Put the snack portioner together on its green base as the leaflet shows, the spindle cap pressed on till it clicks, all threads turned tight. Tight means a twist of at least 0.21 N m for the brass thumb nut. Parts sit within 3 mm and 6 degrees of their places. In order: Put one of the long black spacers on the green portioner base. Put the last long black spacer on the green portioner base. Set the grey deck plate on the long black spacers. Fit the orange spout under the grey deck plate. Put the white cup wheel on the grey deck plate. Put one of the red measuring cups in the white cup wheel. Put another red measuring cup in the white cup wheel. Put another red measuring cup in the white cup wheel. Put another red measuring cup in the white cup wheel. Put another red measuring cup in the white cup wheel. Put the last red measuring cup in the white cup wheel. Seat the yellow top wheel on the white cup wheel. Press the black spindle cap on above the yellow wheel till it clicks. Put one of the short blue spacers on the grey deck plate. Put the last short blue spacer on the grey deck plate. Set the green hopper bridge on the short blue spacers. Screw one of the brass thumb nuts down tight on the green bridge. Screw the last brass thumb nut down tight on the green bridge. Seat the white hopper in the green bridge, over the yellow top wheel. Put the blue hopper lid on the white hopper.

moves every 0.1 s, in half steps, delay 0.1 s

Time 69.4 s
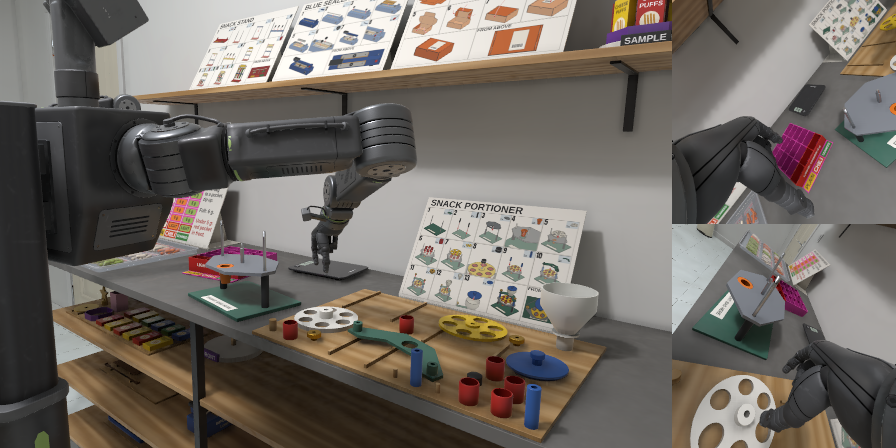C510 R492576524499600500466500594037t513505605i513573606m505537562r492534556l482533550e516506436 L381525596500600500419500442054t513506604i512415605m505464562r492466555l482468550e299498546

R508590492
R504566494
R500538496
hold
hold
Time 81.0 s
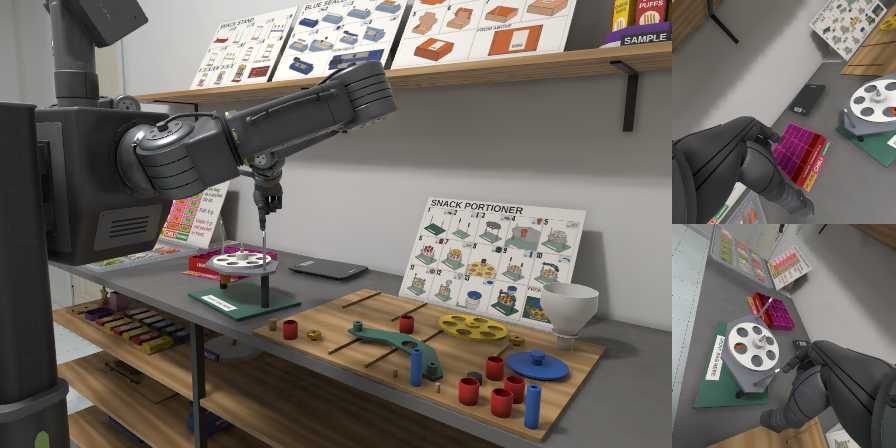C510 R460554525501600501488499599037t513505605i513573606m505536562r492533556l482533550e511487450 L381525596500600500419500442054t513506604i512415605m505464562r492466555l482468550e299498546

R548584408
R544586410498506500500e524584401
R543586414e516592393
R541588418e504588398
R539590424e494574404 Le502500502
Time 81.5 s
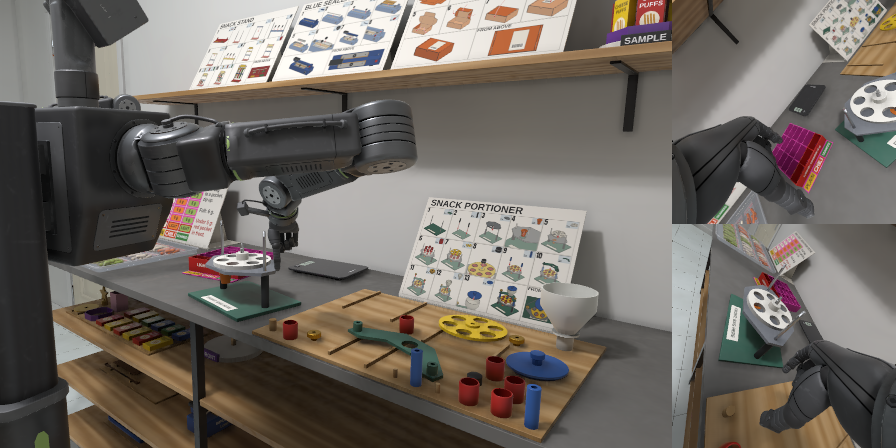C510 R469571509500600500491500600037t513505605i513573606m505536562r492533556l482533550e515505429 L381525596500600500419500442054t513506604i512415605m505464562r492466555l482468550e299498546

R535592435
R530592445
R520582461e491538470
R511566476
R506542488
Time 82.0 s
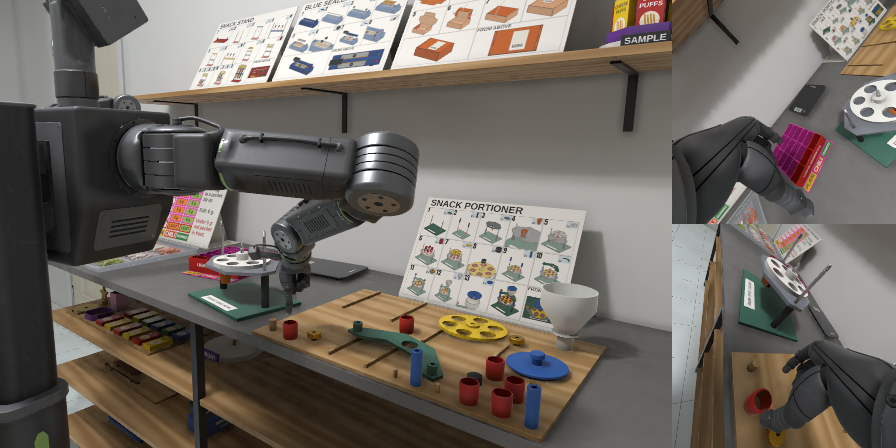C510 R475591498501600500491500600037t513505605i513573606m505536562r492533556l482533550e514515417 L381525596500600500419500442054t513506604i512415605m505464562r492466555l482468550e299498546

hold
hold
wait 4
R498498500
R496498500
hold
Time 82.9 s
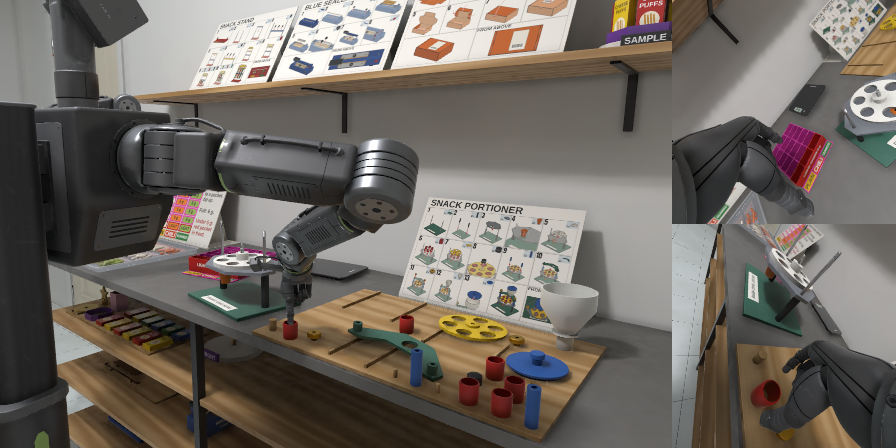C510 R475592498501600500491500600037t513505605i513573606m505536562r492533556l482533550e514516418 L381525596500600500419500442054t513506604i512415605m505464562r492466555l482468550e299498546

R498500498
hold
hold
R500512498500500502500t500504500i500496500
R500526498
R500534498t500504500i500496500
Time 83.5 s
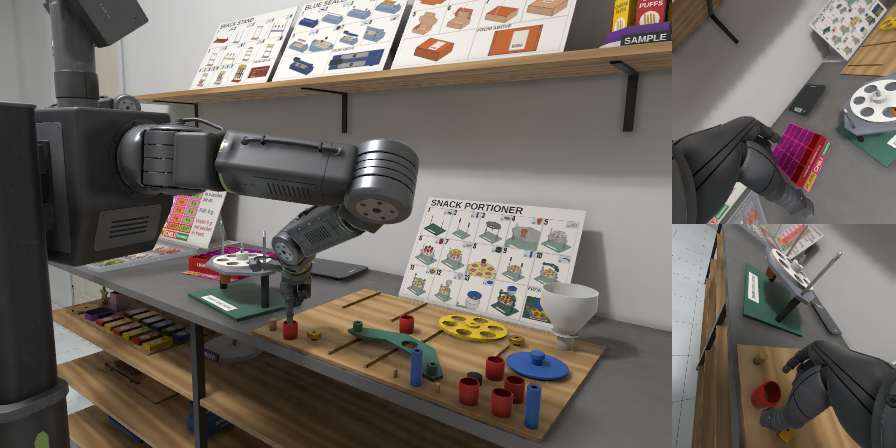C510 R475593498500600500491500600034t513507605i513571606m505536562r492533556l482533550e514516418 L381525596500600500419500442054t513506604i512415605m505464562r492466555l482468550e299498546

R500530498t500504500i500496500
R500518498t500504500i500496500
Rt500504500i500495500
R500502498t500504500i500495500
Rt500504500i500495500
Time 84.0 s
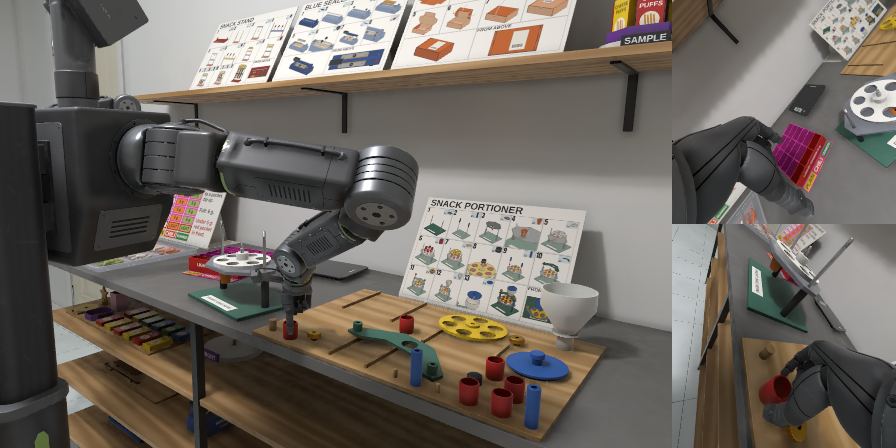C510 R475598498500600500491500600025t513513605i513564606m505536562r492533556l482533550e514518420 L381525596500600500419500442054t513506604i512415605m505464562r492466555l482468550e299498546

Rt500504500i500494500
Rt500504500i500494500
Rt500504500i500494500
Rt499500500i500498500
Rt500505499i500494498r500500499
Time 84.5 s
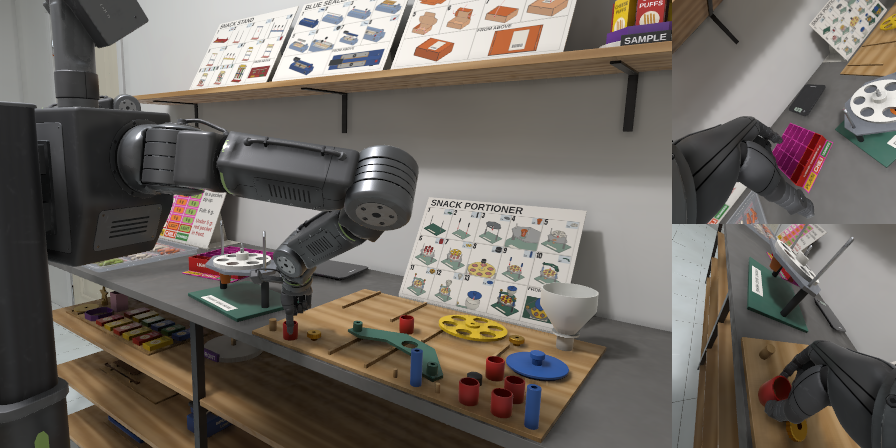C510 R475598498500600500491500600018t513517605i513558606m505536562r492533556l482533550e514518420 L381525596500600500419500442054t513506604i512415605m505464562r492466555l482468550e299498546

Rt501510498i501490497m500500498r500500498l500500498
Rt501512498i501489497m500500497r500500497l501500498
Rl501500498
Rm500500497r500500498l501500498
Rr500500498
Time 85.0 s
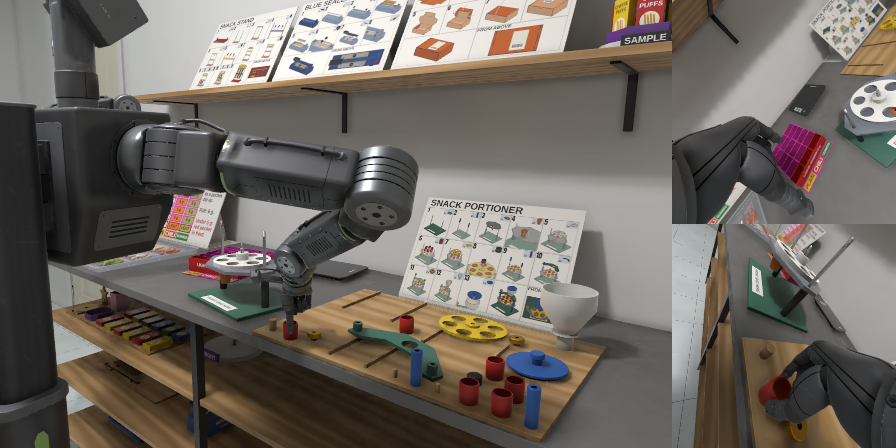C510 R475598498500600500491500600016t513518605i513557605m505536559r492533552l483533548e514518420 L381525596500600500419500442054t513506604i512415605m505464562r492466555l482468550e299498546

R498488498m500500497r500500498l500500498
R498466500
R500438512500498500500m500500497r500500498l500500498
R501414532500494500500
R500408560500490500500
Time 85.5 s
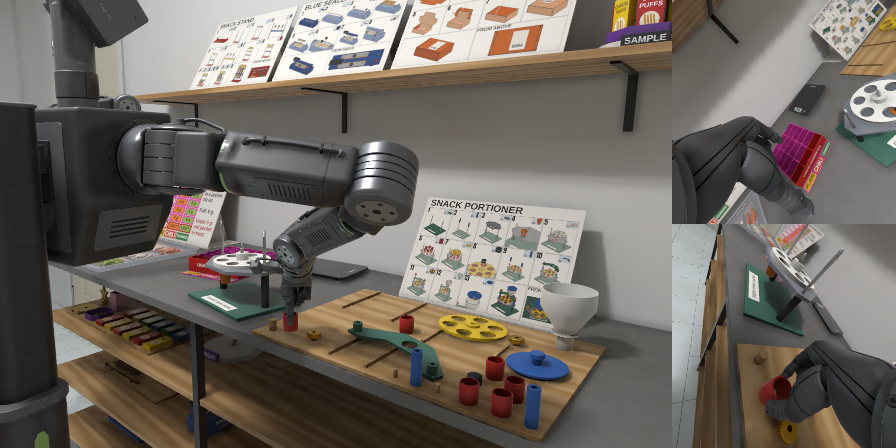C510 R475590500500600500490500599016t513518605i513557605m505536555r492533550l482533545e514515418 L381525596500600500419500442054t513506604i512415605m505464562r492466555l482468550e299498546

R498416590500488500500m500501498r500501498l500501499e515460579
R499434614500488500500e512458610
R499450628500488500500e507462626
R493460632502488500500e497462630
R485464633502488500500e487468631
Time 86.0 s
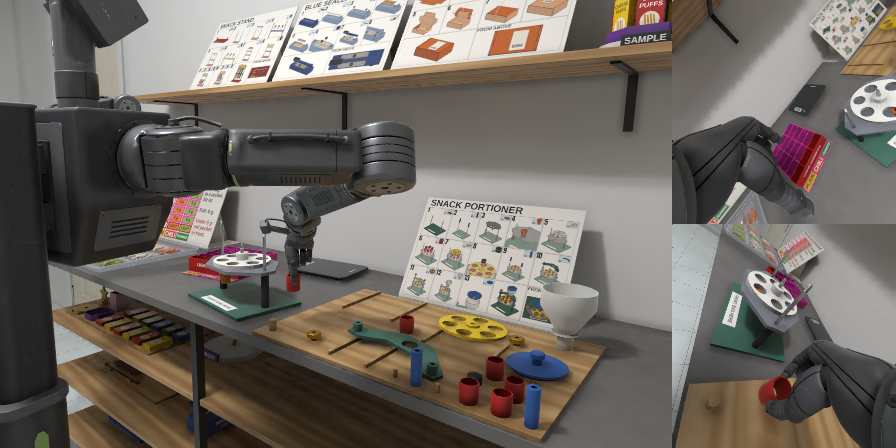C510 R475576524500600499481501598017t513518605i513557605m505537553r492534548l482534544e516507440 L381525596500600500419500442054t513506604i512415605m505464562r492466555l482468550e299498547

R473466631502490500500r500501499l500501499e477472631
R461466628502490500500e469480625
R445466622502490500500e459482624
R431468615502488500500e449486622
R418468607502488500500r499501500
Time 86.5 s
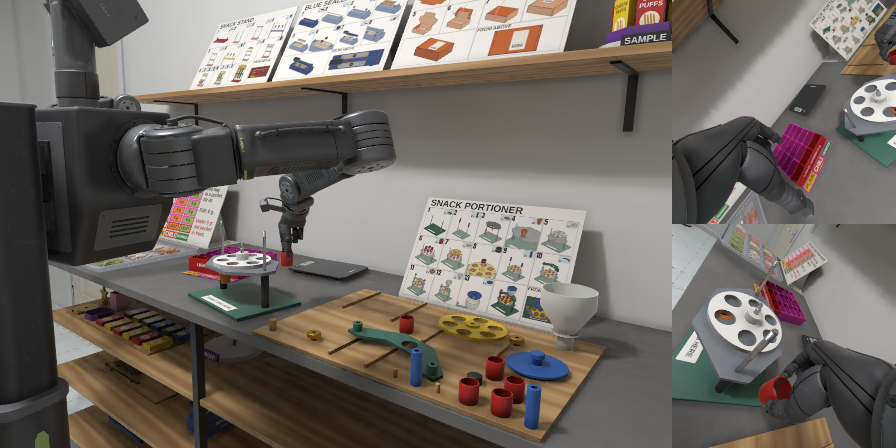C510 R465569551500600499473501596017t513518605i513557605m505537553r492535547l482535543e508502467 L381525596500600500419500441054t513506604i512415605m505464562r492466555l482468550e299498546

R408470600504488500500
R406476594504490500500
R407488588e424506599
R421506575502496500500
R442524554
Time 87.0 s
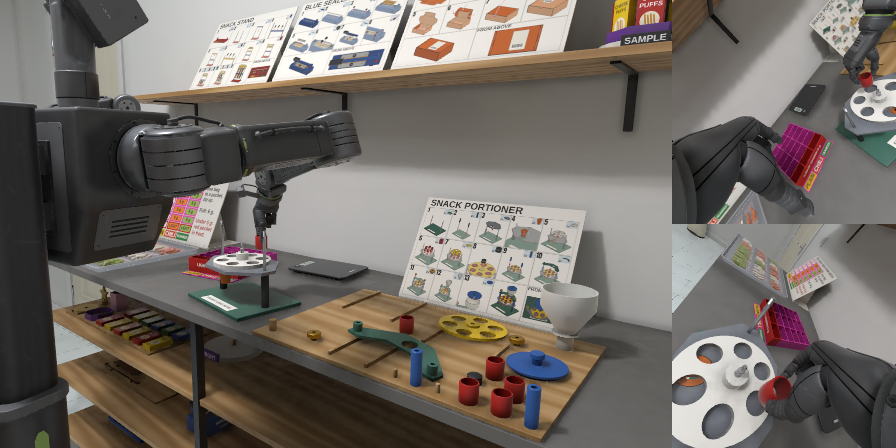C510 R446565571500600499466501594017t513518605i513557605m505537553r491536547l482535543e494501488 L380525596500600500419500442054t513506604i512415605m505464562r492466555l482468550e299498546

R467530529
R486522511
hold
hold
hold
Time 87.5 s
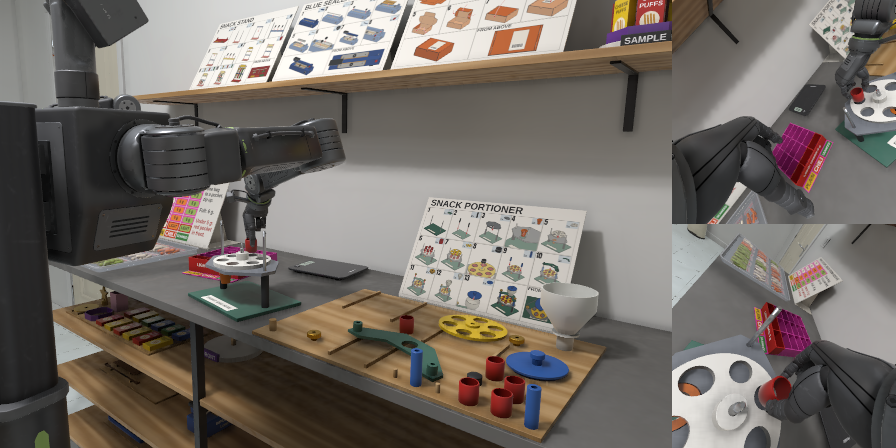C510 R442569575500600500466500594017t513518605i513557605m505537553r491536547l482535543e489504493 L381525596500600500419500442054t513506604i512415605m505464562r492466555l482468550e299498546

hold
hold
hold
R504500496t500512497
hold
hold
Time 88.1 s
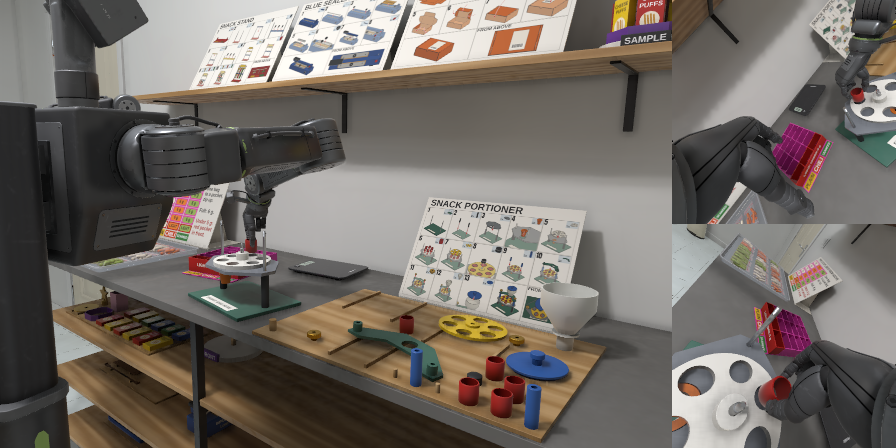C510 R442569575500600500466500594016t512518604i513557605m505537553r491536547l482535543e490505492 L380525596500600500419500442054t513506604i512415605m505464562r492466555l482468550e299498546

hold
R500506496
R498516496502500502500
R498524496
R500524496
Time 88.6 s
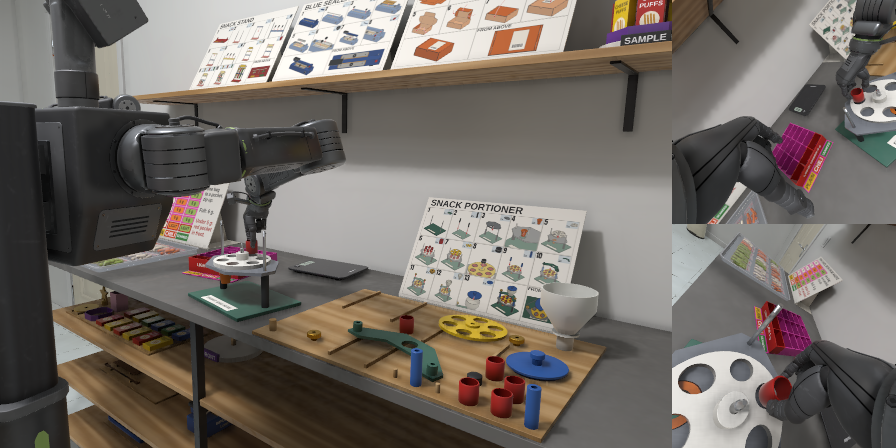C510 R442571575499600500466499594016t512518604i513557605m505537553r491536547l482535543e490506493 L380525596500600500419500442054t513506604i512415605m505464562r492466555l482468550e299498546

R500516496
R500508496
hold
hold
hold
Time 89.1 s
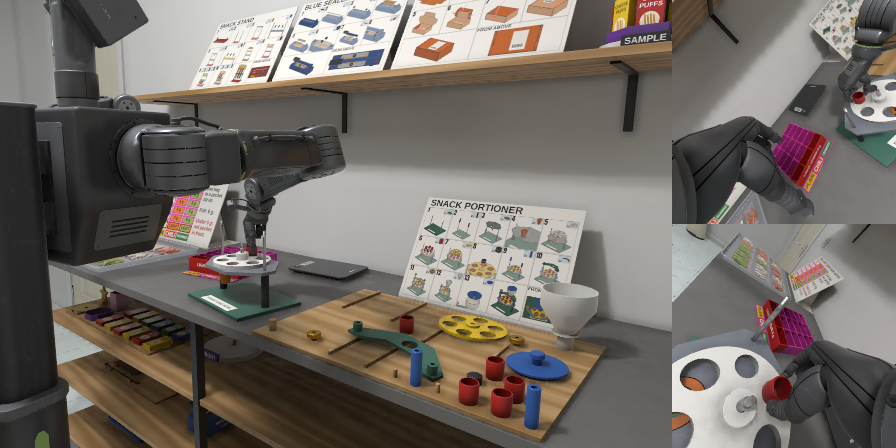C510 R442574575499600501466499594016t512518604i513557605m505537553r491536547l482535543e490507493 L380525596500600500419500442054t513506604i512415605m505464562r492466555l482468550e299498546

Rt501505499i501494499
Rt500499500i500499500
R500496496i500501500
Rt500499500i500502500
Rt500498500i500502500
R502494496t500497500i500503500
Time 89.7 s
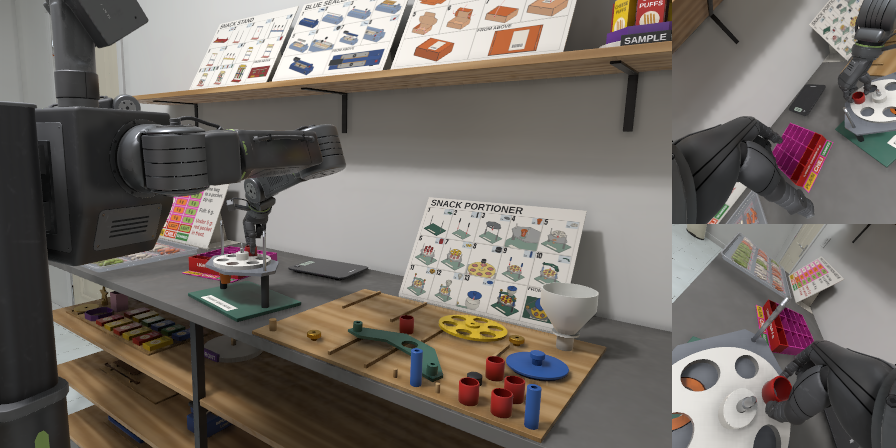C510 R441573575499600501466499594020t512516604i513560606m505537553r491536547l482535543e490507493 L380525596500600500419500442054t513506604i512415605m505464562r492466555l482468550e299498546

R506478496500502500500t500492500i500509500m500499504r500500502l500500502
R514460489500504500500t500489500i500513500m500499506r500499503l500499503
R539454468500510500500t500492500m500499506r501498504l501498505e531466467
R568460445500514500500m500500505r500499505e550464444
R597480426500518500500t501499500m500500504l500500502e563476425
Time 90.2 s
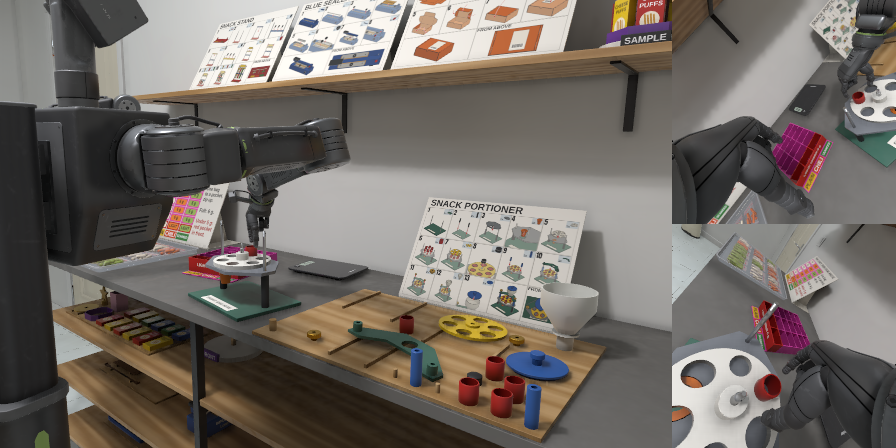C510 R447567571499600501471499596036t512506604i512573606m505536560r492534552l482533548e494502488 L380525596500600500419500442054t513506604i512415605m505464562r492466555l482468550e299498546

R609496418498518500500r500501503l500500501e568488409
R615512415498520500500r500500502l500500501e564502405
R613520415498520500500e556506406
R613526415498520500500l500500501e550508402
R613526415498520498500
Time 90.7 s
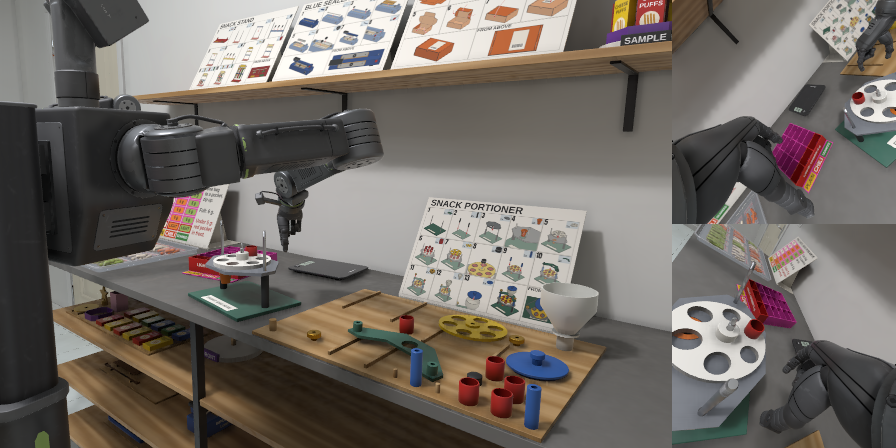C510 R471568555499600501484499599037t513505604i512573606m505536562r492534555l482533549e508502468 L381525596500600500419500442054t513506604i512415605m505464562r492466555l482468550e299498546

R613528413498520498500
R613526413498520498500
R613528415498520500500
R613526415498520500500e516510407
R611526417498520500500
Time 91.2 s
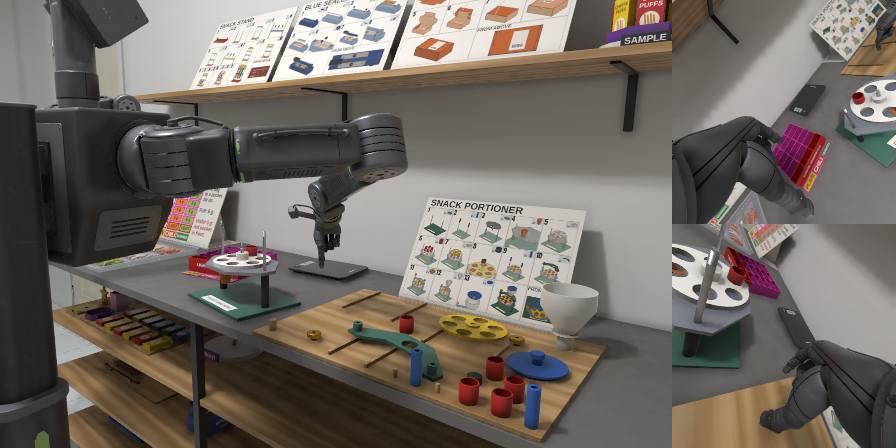C510 R497575536499600500501500600037t513505604i512573606m505536562r492534555l482533550e515505446 L381525596500600500419500442054t513506604i512415605m505464562r492466555l482468550e299498546

R611526417500520498500
R611526417500520498500
R611528415500520498500
R609528418498518500500
R607532420498514500500e494512444
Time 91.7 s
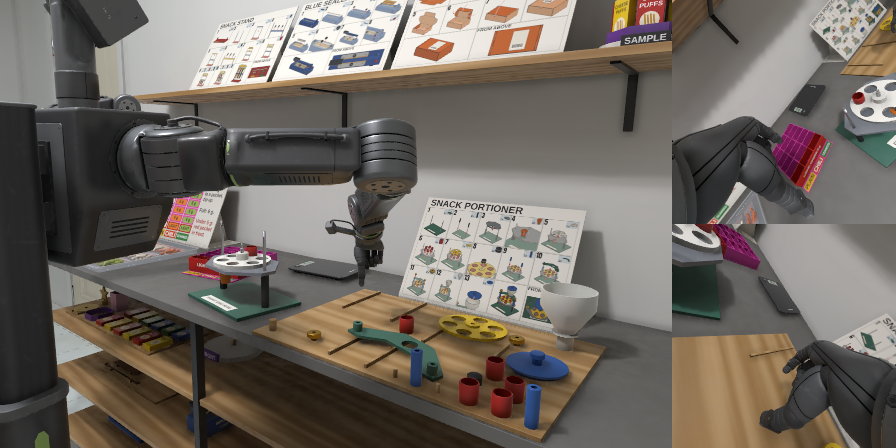C510 R521581518500600500515500599037t513505604i512573606m505536562r492534555l482533550e515509427 L381525596500600500419500442054t513506604i512415605m505464562r492466555l482468550e299498546

R601538426e496510458
R591546432e497508474
R570550447e498514490
R547548464
R523532481
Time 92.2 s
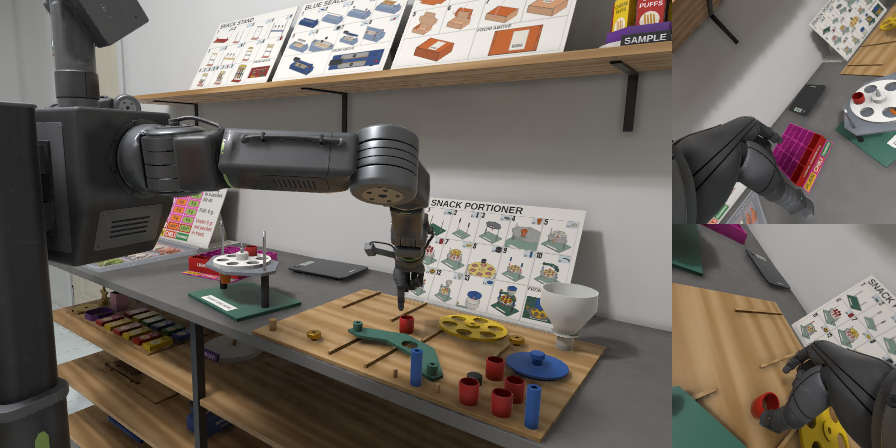C510 R537590507499600500517500599037t513505604i512573606m505536562r492534555l482533550e515511422 L381525596500600500419500442054t513506604i512415605m505464562r492466555l482468550e299498546

R508516492
hold
hold
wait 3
R496498500
hold
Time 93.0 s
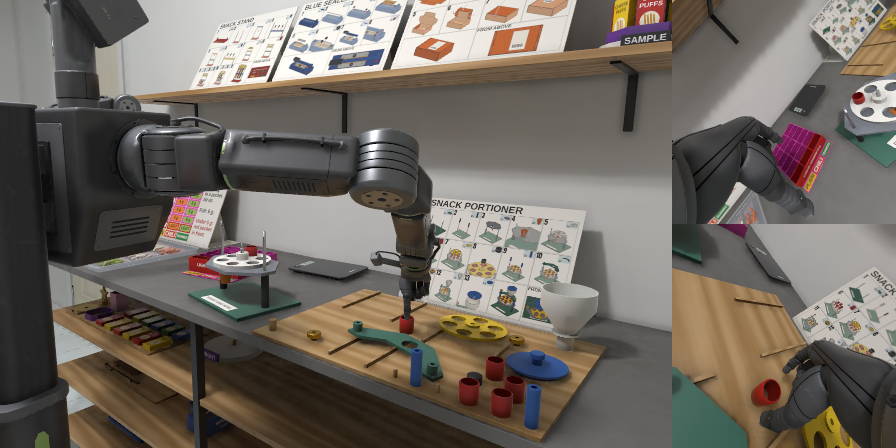C510 R538592507500600500517500599037t513505604i512573606m505536562r492534555l482533550e515512422 L381525596500600500419500442054t513506604i512415605m505464562r492466555l482468550e299498546

R496498500
hold
hold
R498512500t500505500i500497500
R498524502
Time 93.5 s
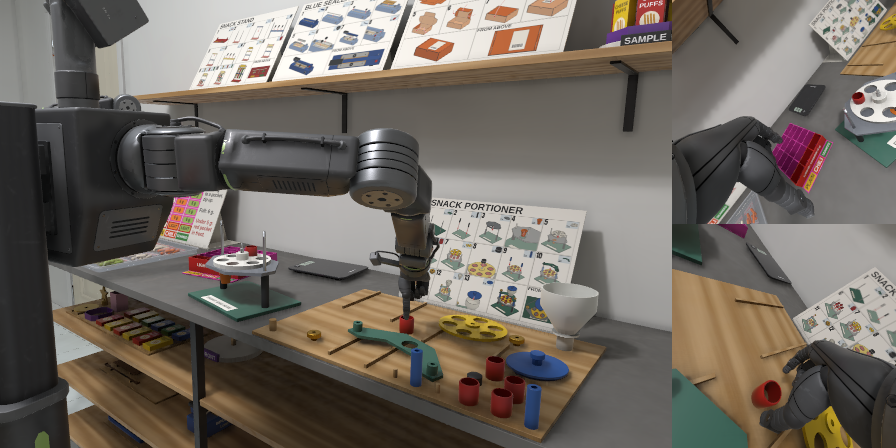C510 R538592507500600500517500599036t513506604i512573606m505536562r492534555l482533550e515512422 L381525596500600500419500442054t513506604i512415605m505464562r492466555l482468550e299498546

R498532502t500505500i500497500
R498530500t500504500i500496500
R498520498502500498500t500504500i500496500
Ri500496500
Rt500504500i500495500
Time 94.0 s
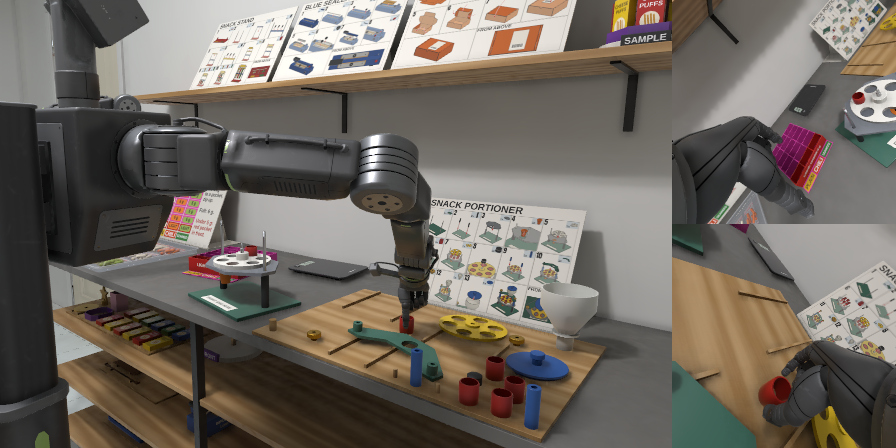C510 R538598507500600500517500599026t513513604i513567606m505536562r492534555l482533550e515514425 L381525596500600500419500442054t513506604i512415605m505464562r492466555l482468550e299498546

Rt500504500i500495500
Rt499504500i500494500
Rt499504500i500494500
Rt500504500i500493500
Rt500501500i500495500
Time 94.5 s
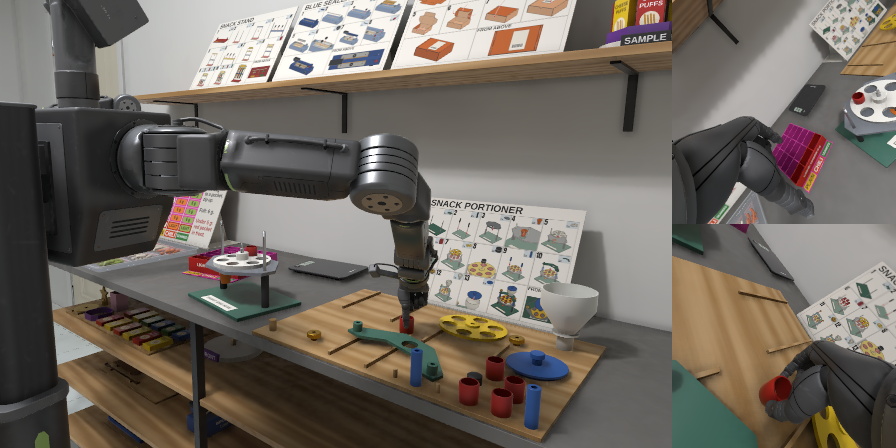C510 R538598507501600500517500599018t512518605i512559606m505536562r492534555l482533550e515514425 L381525596500600500419500442054t513506604i512415605m505464562r492466555l482468550e299498546

Rt501504499i501494498l501500500
Rt501509498i502491497m500500498r500500498l501500498
Rt501512497i501490497m500500497
Rr500500498l501500498
Rt501511498i501490498m500500497r500500498l501500498
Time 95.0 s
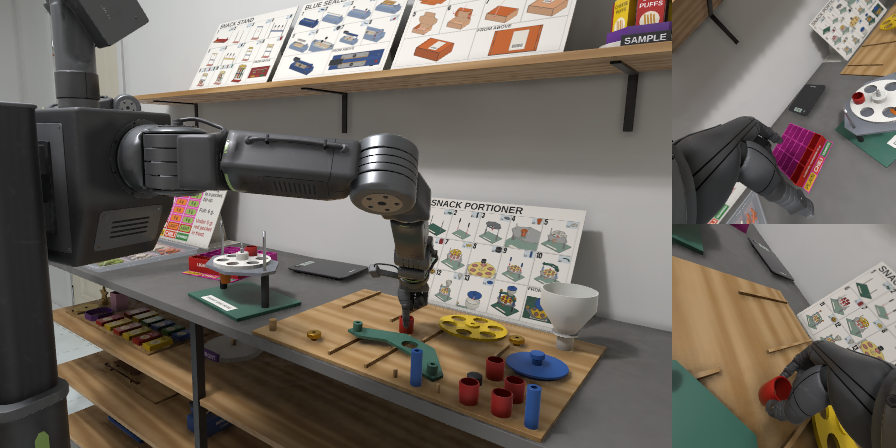C510 R538598507501600500517500599016t513518604i513557605m506536560r492534553l482533548e515514425 L381525596500600500419500442054t513506604i512415605m505464562r492466555l482468550e299498546

Rr500500498
R500486500m500500497r500500498l500500498
R498468500
R492440504m500500497r500500498l500500498
R478414509
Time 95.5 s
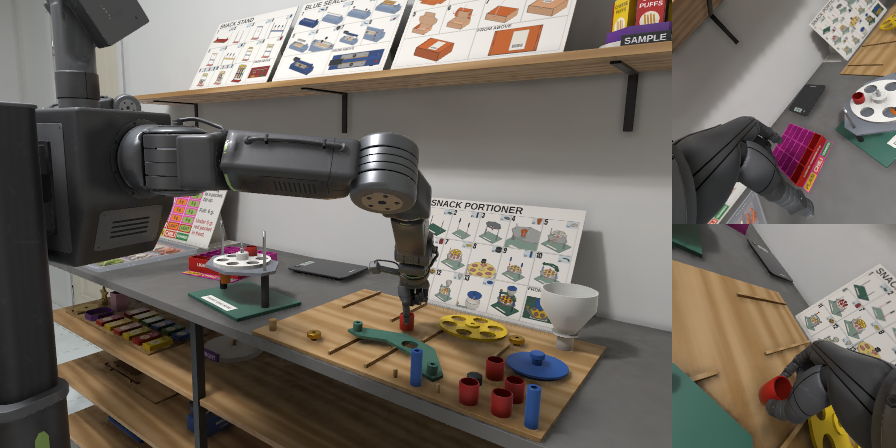C510 R538594507501600500517500599016t513518604i513558605m506536556r492534550l482533545e515513423 L381525596500600500419500442054t513506604i512415605m505464562r492466555l482468550e299498546

R461398522m500500498r500500498l500501498
R441394534e496466490
R424404545
R410414554m500501499r500501499l500501499
R402428560
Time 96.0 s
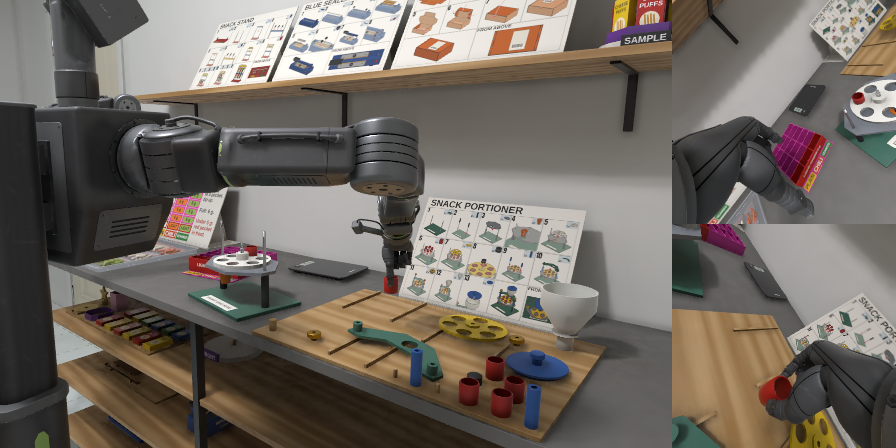C510 R525573515501600500517499599016t513518604i513558605m506537553r492534548l482534543e514507421 L381525596500600500419500442054t513506604i512415605m505464562r492466555l482468550e299498546

R396436562
R393446564500500502500
R391450564m500501500r500501499e503468576
R389456567
R389462567
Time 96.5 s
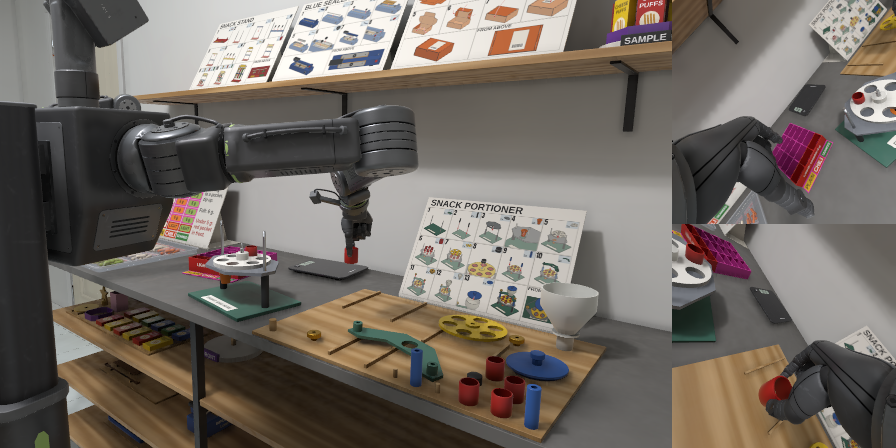C510 R503561529500600500518500598017t513519604i513558605m506538553r492535547l482535542e515501434 L381525596500600500419500442054t513506604i512415605m505464562r492466555l482468550e299498546

R387466567
R387470567e484470603
R387472567
R387472567
R387476567
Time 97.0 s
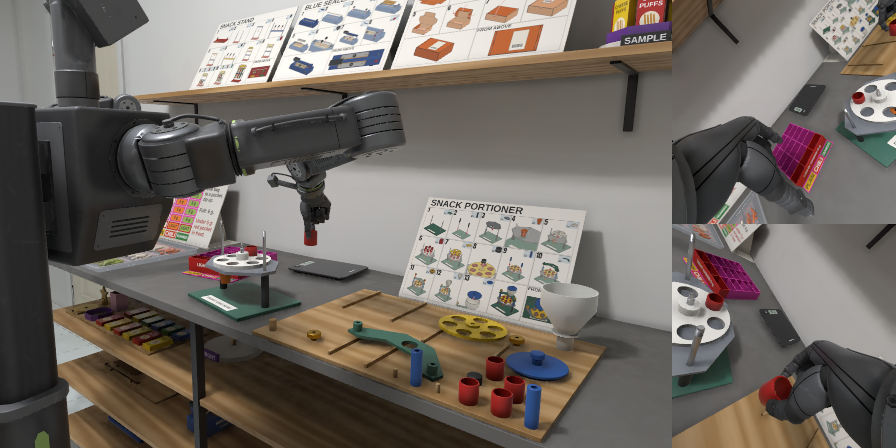C510 R476555545500600500517500598017t513519604i513558605m506538553r492535547l482535542e511495456 L381525596500600500419500442054t513506604i512415605m505464562r492466555l482468550e299498546

R387480567e452482612
R389484567e444480608
R391488564
R391494564
R392500562
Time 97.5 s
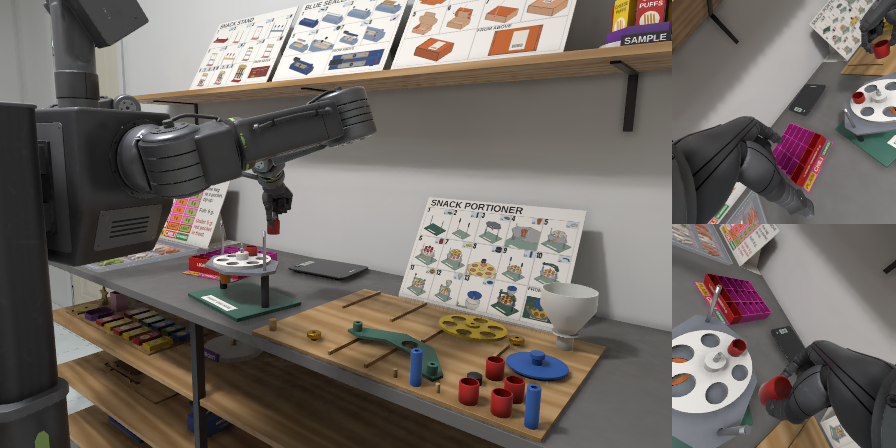C510 R455552558500600500517500598017t513519604i513558605m506538553r492535547l482535542e500491478 L380525596500600500419500442054t513506604i512415605m505464562r492466555l482468550e299498546

R396510562e424510593
R400524560e421514585
R410542554
R424562543
R443570530
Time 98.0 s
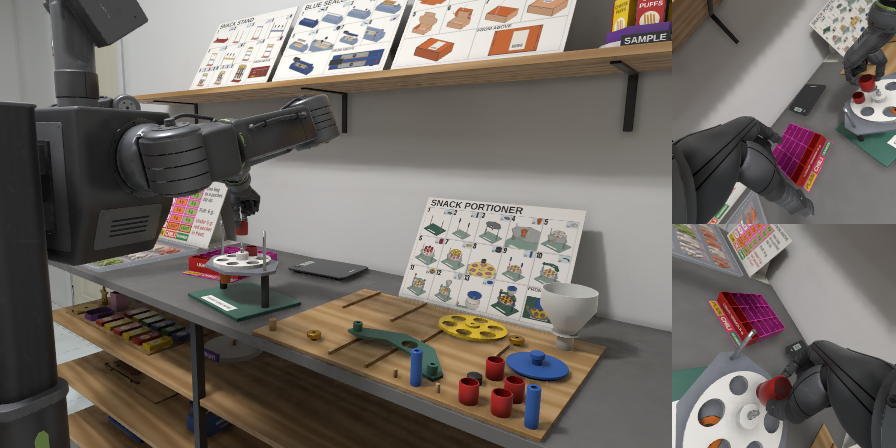C510 R434558570500600499517501598017t513519604i513558605m506538553r492535547l482535542e483495496 L380525596500600500419500442054t513506604i512415605m505464562r492466555l482468550e299498546

R467570517
R486552507
R498530500
hold
hold
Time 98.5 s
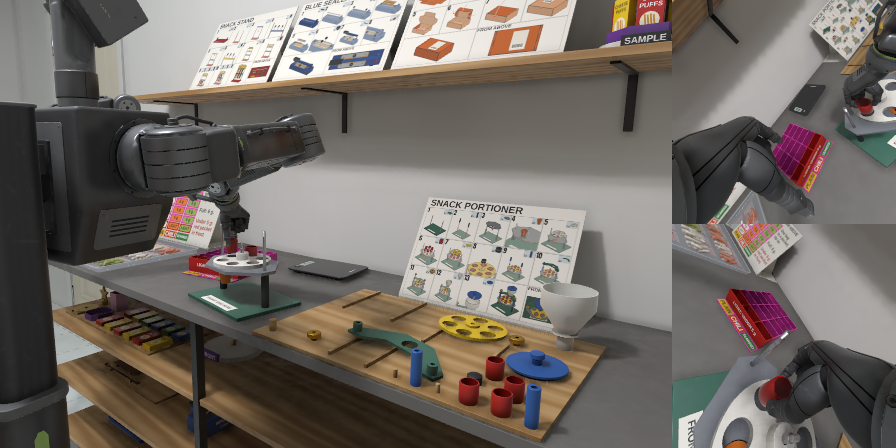C510 R429568573500600500517500598017t513519604i513558605m506538553r492535547l482535542e479502500 L381525596500600500419500442054t513506604i512415605m505464562r492466555l482468550e299498546

hold
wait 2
R502500496
R504500494
hold
hold
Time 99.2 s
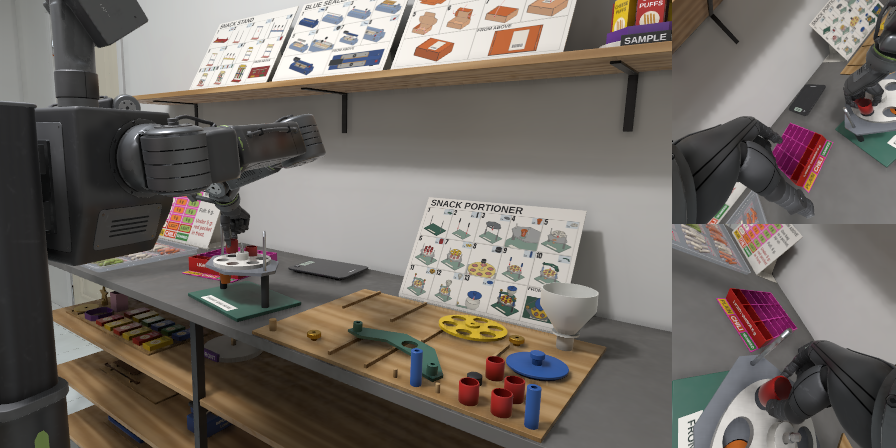C510 R429569573500600500517500599017t513519604i513558605m506538553r492535547l482535542e479502500 L380525596500600500419500442054t513506604i512415605m505464562r492466555l482468550e299498546

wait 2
R500506498500500498500
R500516498500500496500
R500524498e488510508
R500526498e488510508
hold
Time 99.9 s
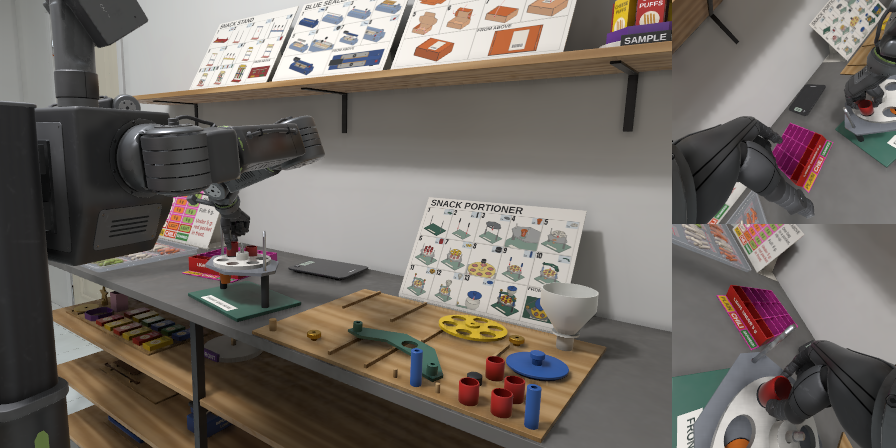C510 R429572573502600500517500599017t513519604i513558605m506538553r492535547l482535542e478503501 L380525596500600500419500442054t513506604i512415605m505464562r492466555l482468550e299498546

R502508498
hold
hold
hold
Rt501508499i501492498
R500496496t500503500i500497500
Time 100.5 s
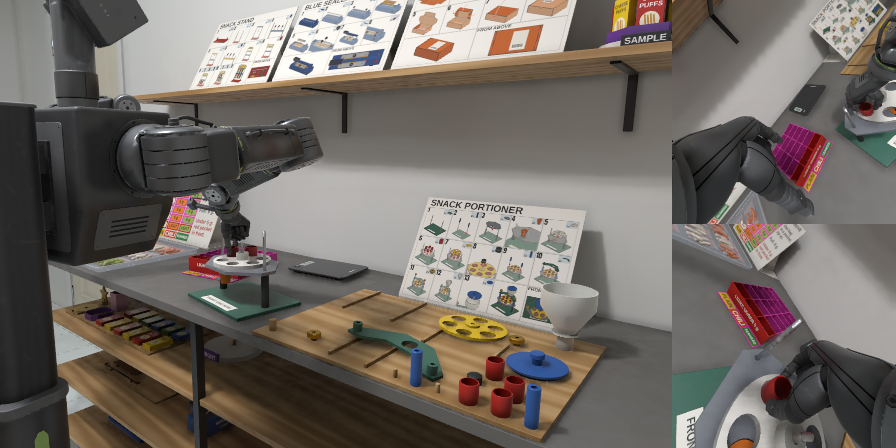C510 R430573573502600500517500599017t513518604i513558605m506538553r492535547l482535542e478504501 L381525596500600500419500442054t513506604i512415605m505464562r492466555l482468550e299498546

Rt500499500i500501500
Rt500499500i500501500
Rt500498500i500502500
R500494498t500498500i500502500
R502476498t500495500i500507500m500500501r500500501l500500501
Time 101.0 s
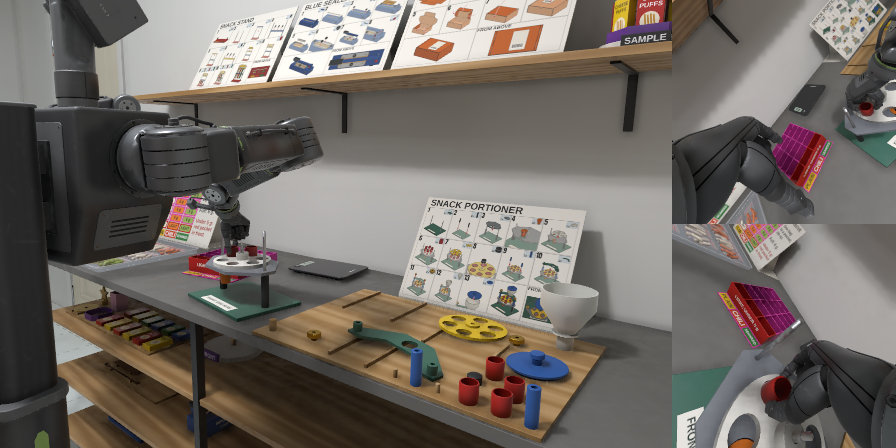C510 R430573573502600500517500599021t512516605i513560606m506538553r492535547l482535542e478504501 L380525596500600500419500442054t513506604i512415605m505464562r492466555l482468550e299498546

R504454494500502500500t500490500i500511500m500499504r500498503l500499503
R515424483500504500500t500491500i500511500m500500505r500499505l500498505
R531404469m500500505r500499503l500499503
R554402452500506500500m500500505r500500502e554440448
R575414433500506500500m500499504r500500502l500500501e567444431
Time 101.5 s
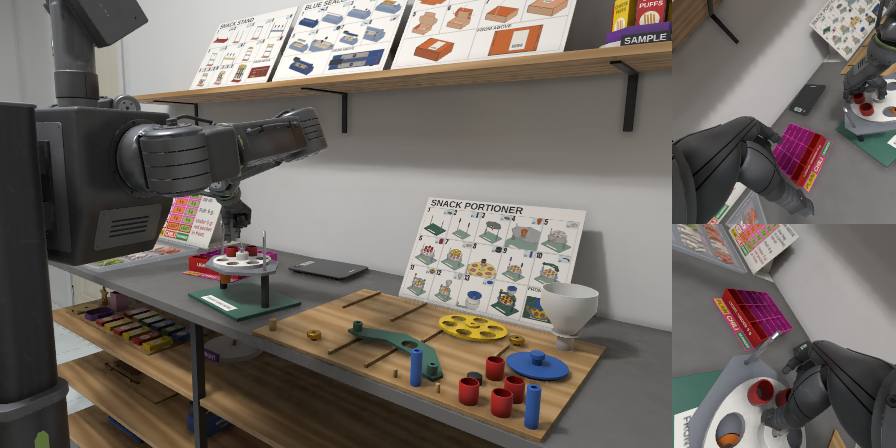C510 R433560570502600500519499598037t512506605i513573606m506538559r492534551l482533547e484495496 L380525596500600500419500442054t513506604i512415605m505464562r492466555l482468550e299498546

R591436418500506500500e577452415
R600456410498506500500r500500503l501500503e582468403
R604474406498506500500e580482395
R606484406498508502500e576494389
R606494406e571504381
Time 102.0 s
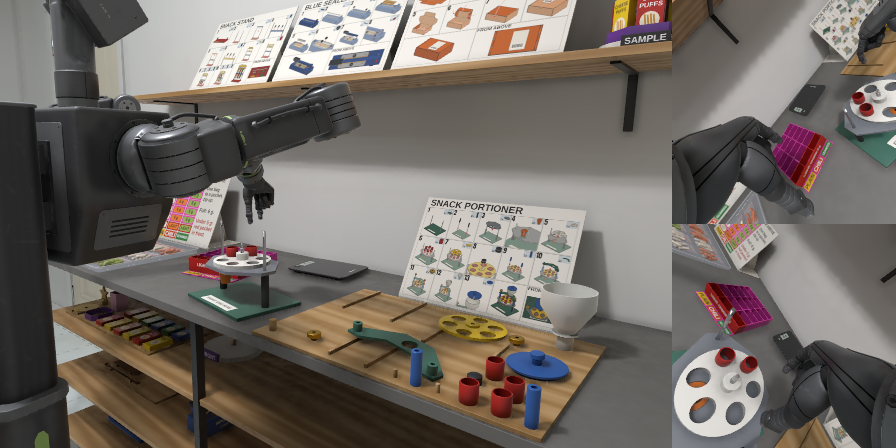C510 R452549554502600501524499597037t512505605i513573606m506537562r492534555l482533549e501488475 L381525596500600500419500442054t513506604i512415605m505464562r492466555l482468550e299498546

R608500404498506500500e563514377
R608508404498506500500e555520372
R608512404498508500500e545526368
R606516404498508500500e535530366
R606520404498508500500e525538365
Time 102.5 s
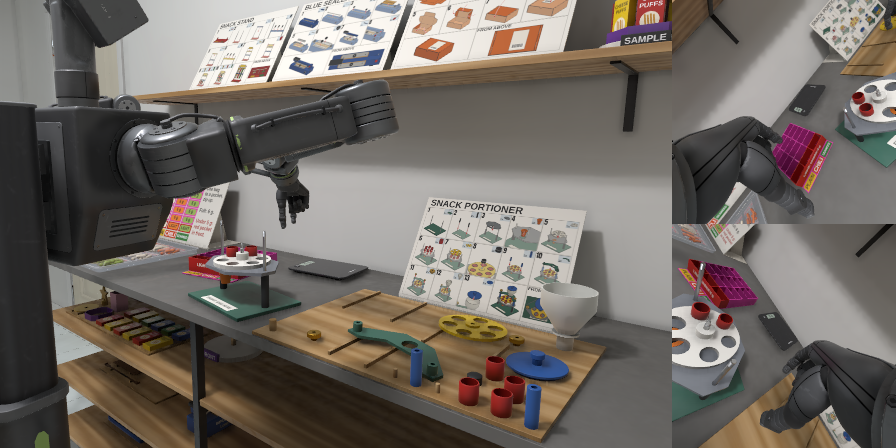C510 R475550534501600501528499596037t512505605i513573606m506537562r492534555l482533550e513492447 L381525596500600500419500442054t513506604i512415605m505464562r492466555l482468550e299498546

R606522404498506500500e514542361
R606524406498506500500e504546362
R604524406500506500500e491548372
R604526408500508500500
R602528408498508500500
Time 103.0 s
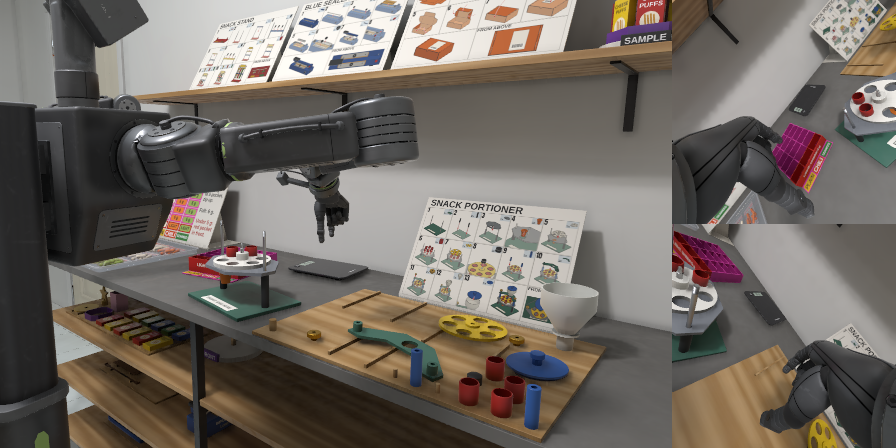C510 R498554515501600501533499595037t512505605i513573606m506537562r492534555l482533550e514502418 L381525596500600500419500442054t513506604i512415605m505464562r492466555l482468550e299498546

R602528408498508500500
R602528408498506500500
R604526408500506500500
R602526408500506500500
R602528408500508498500
